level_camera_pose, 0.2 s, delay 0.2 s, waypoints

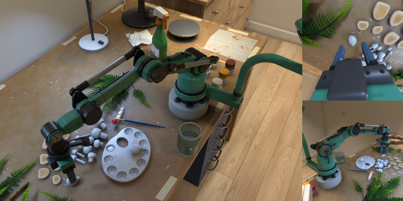R -232 715 429, 1 100 1, -60 0 80, 43. Camera 774, 0 71 70, 100 0 0
R442679357501600501440500580043

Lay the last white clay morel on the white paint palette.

R442679357500600501441500581043
